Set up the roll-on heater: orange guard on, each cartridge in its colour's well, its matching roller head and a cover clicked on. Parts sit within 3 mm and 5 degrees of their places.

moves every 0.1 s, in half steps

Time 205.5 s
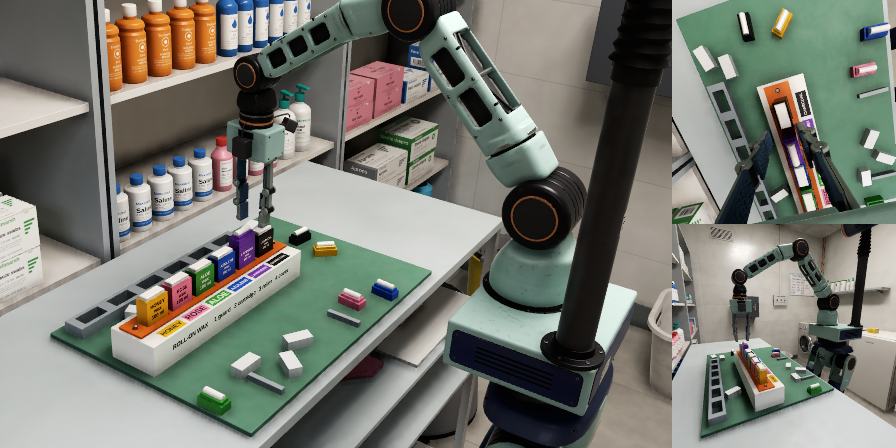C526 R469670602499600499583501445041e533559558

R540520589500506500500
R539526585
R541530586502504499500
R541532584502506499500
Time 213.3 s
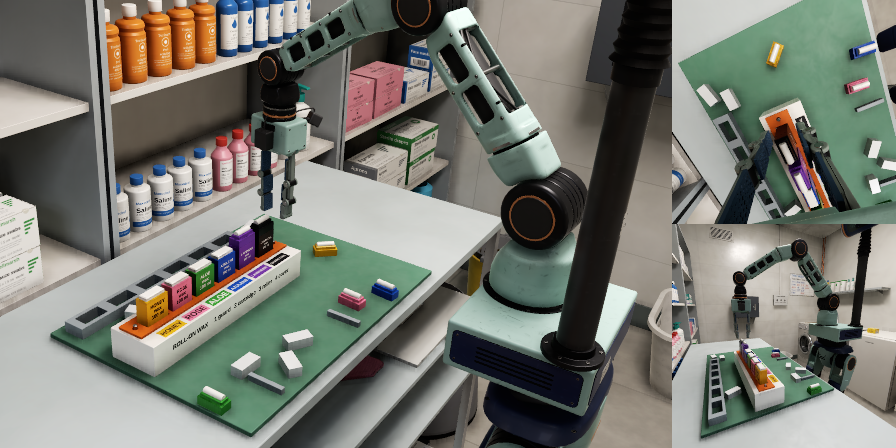C526 R479669611500600500574500433041e537557560

R552536548500534500500
R554540548500536500500
R552542548500534500500
R552542548500534500500
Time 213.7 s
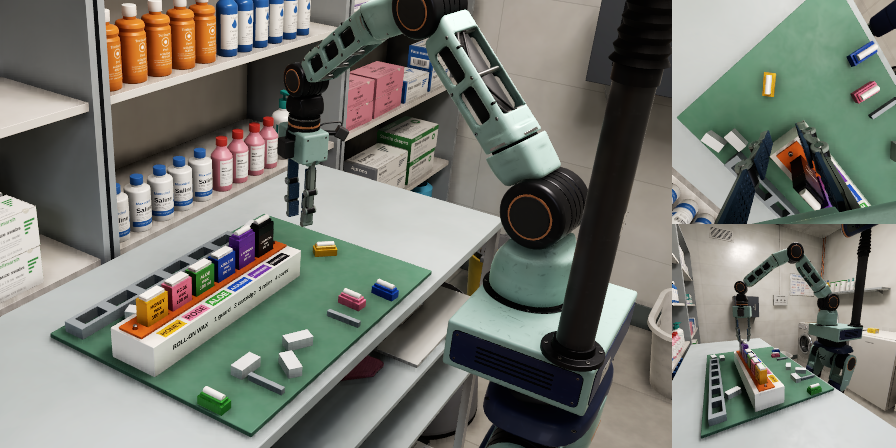C526 R491678622499600500554500416041e538559565

R550542547500534500500
R549544545502534499500
R546546542502534499500
R540546535500530500500
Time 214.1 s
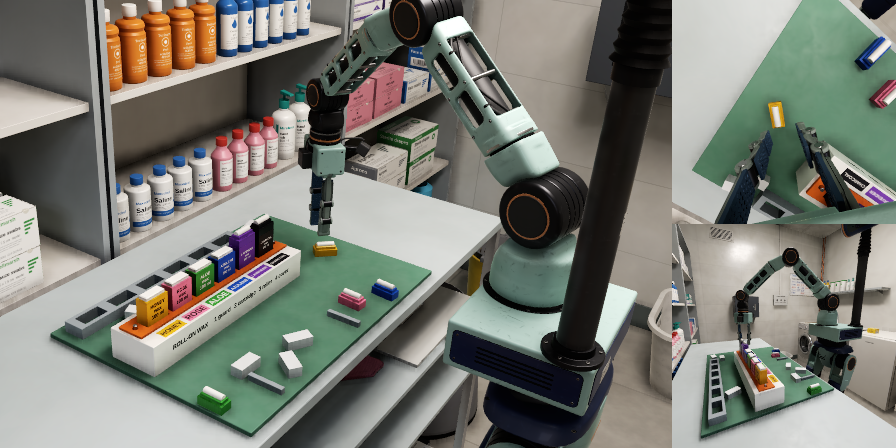C526 R502688631500600500530500405041e538564571

R528540528501524502500
R517524516
R505508505502504499500
hold
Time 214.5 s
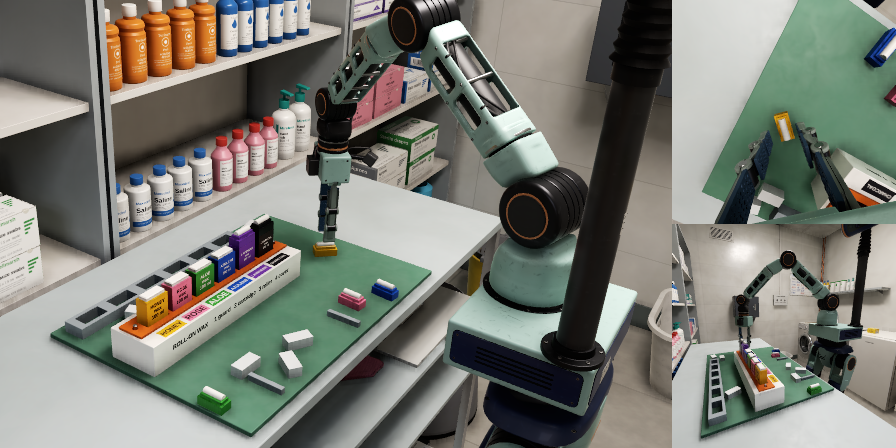C526 R504692634499600500522501402041e537567575

hold
R500516500
R502534499
R500544500498498501500
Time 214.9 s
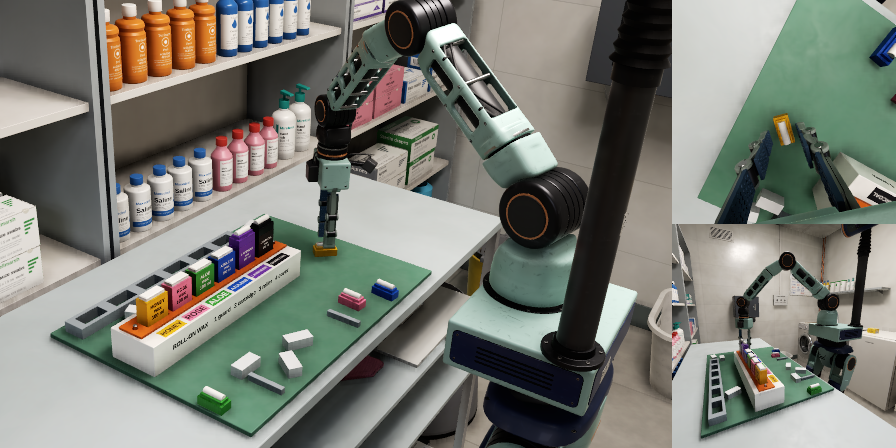C526 R505697634499600500522500402041e536568576

R500540500
R500528500500500500500e499514513
R499516498
R500508500
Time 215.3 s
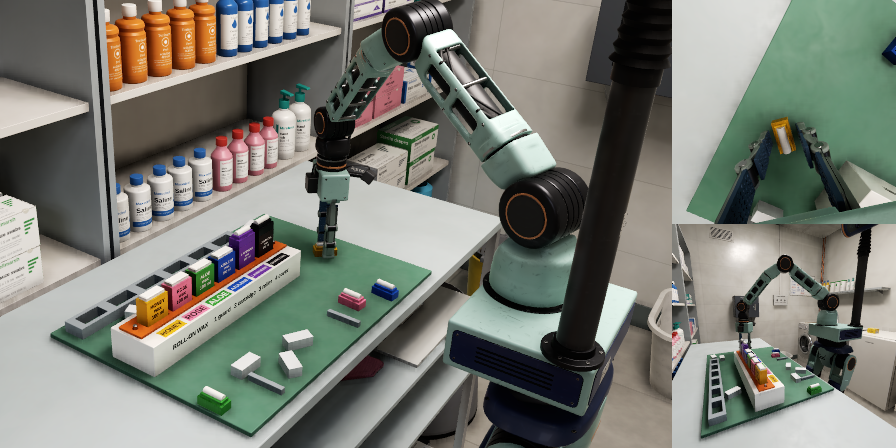C526 R505702634499600500522500403041e536572579

hold
hold
R500500500500500500460
hold
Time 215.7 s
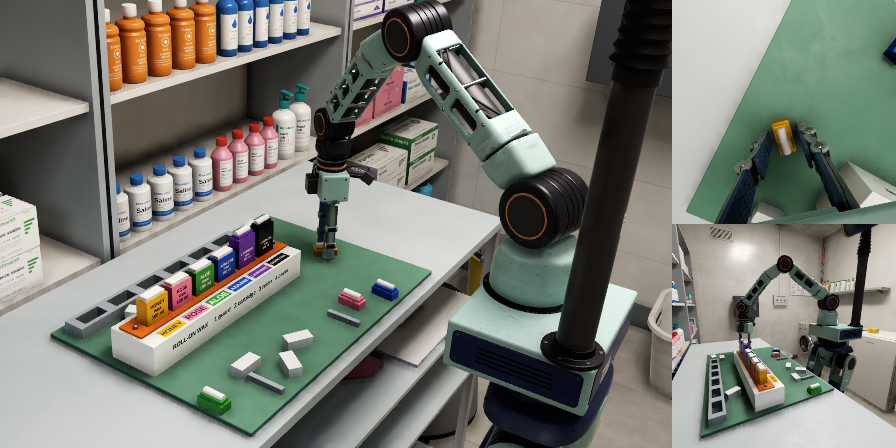C526 R505703634499600500522500403037e535572579

hold
hold
hold
hold
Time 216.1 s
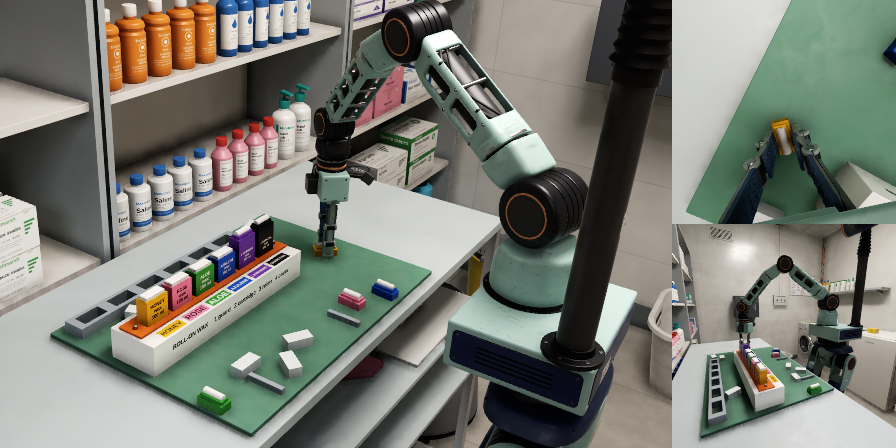C526 R505703634499600500522500403024e535572579

hold
hold
R497466497500496500500
R493432489500490500500
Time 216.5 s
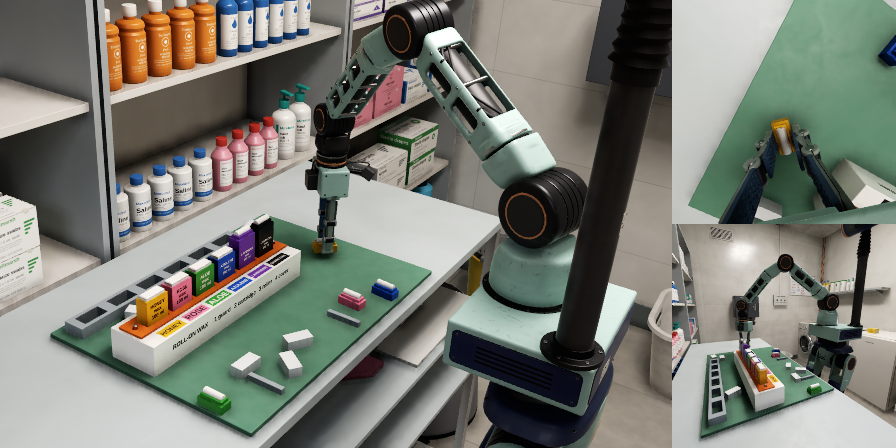C526 R504698634499600500524500403024e536571578

R484410477500486500500
R475408467500486500500
R465414453499484498500
R456422441499482498500
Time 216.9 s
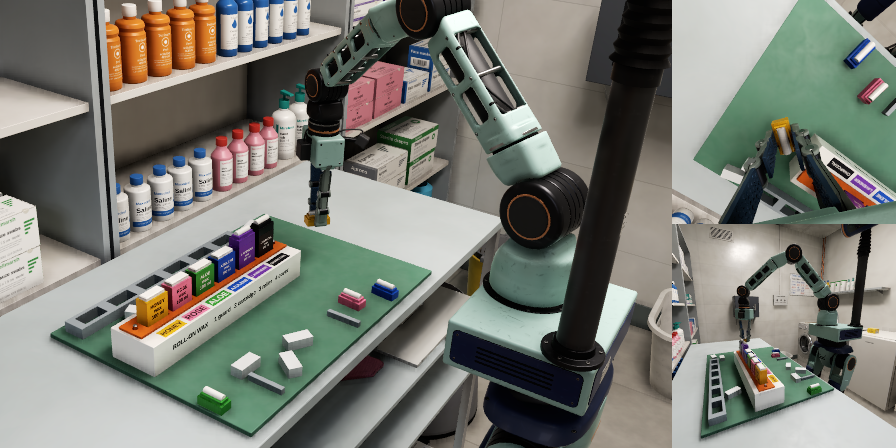C526 R498679625499600500536501407024e539560568

R447434433499482498500
R444444428498484501500
R441452425498484501500
R438458421500484500500
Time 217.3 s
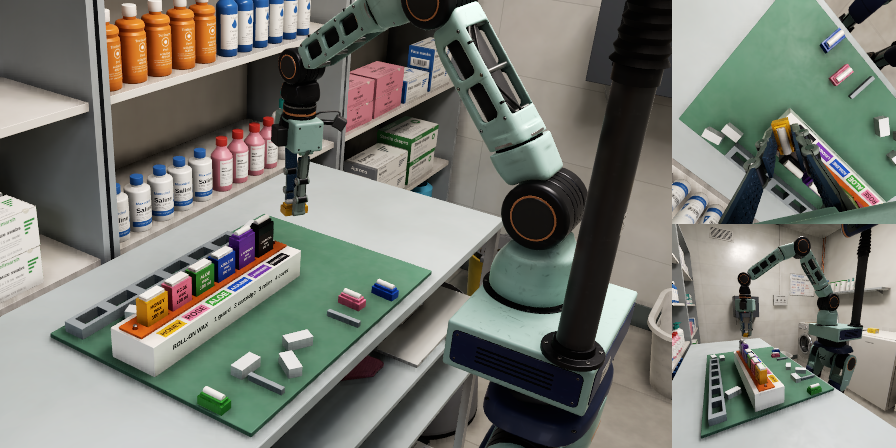C526 R486667609499600500547501412024e540553557

R435466420500484500500
R435470418500484500500
R435476418500482500500
R435480418498482501500e486500477
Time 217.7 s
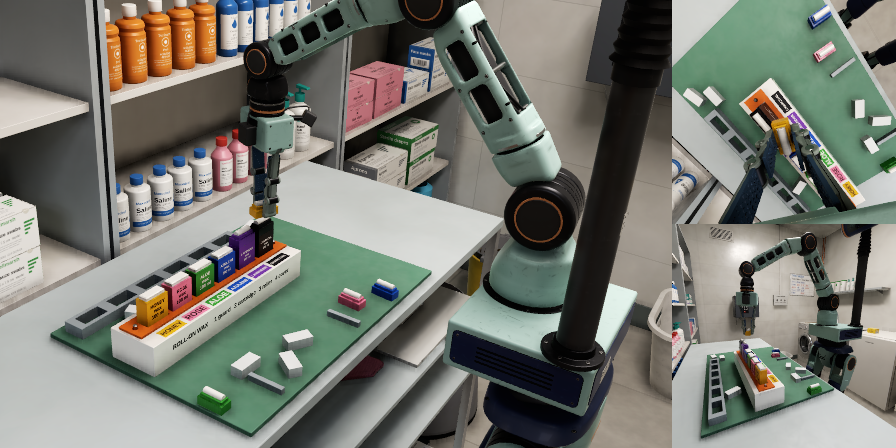C526 R471660591499600501559501419024e538551548

R434484416498484501500e482504480
R434488416500484500500e477508477
R434494414500482500500
R432496415500482500500
